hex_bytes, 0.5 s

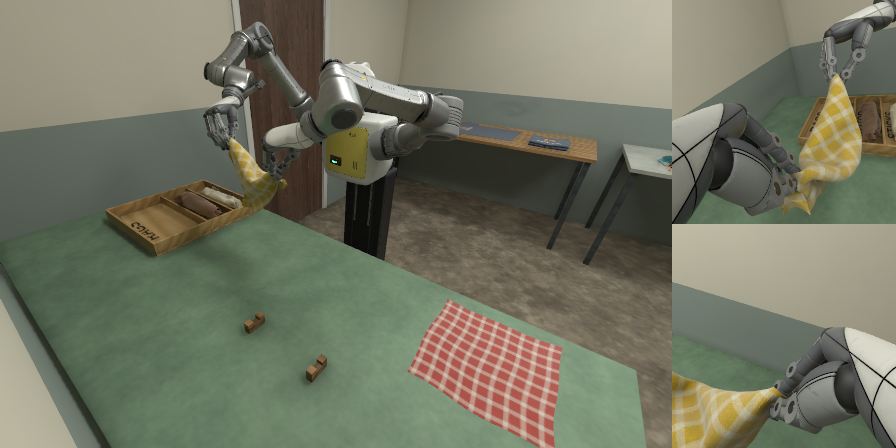R -297 236 859, 22 88 -41, -55 -24 -80, 0, tips 18 47 134, 26 57 137, 5 50 134, -12 52 131. L -129 252 707, -17 91 37, 98 17 4, 0, tips 19 -50 131, 26 -61 137, 6 -49 132, -12 -51 132. Base. Camera 1410, 1 50 87, 100 -3 0

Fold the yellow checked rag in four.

95887868979856A789FFF8008008008008008008008008008008008007A784C9D890F977633FFF800800800800800800800800800800800800800800800
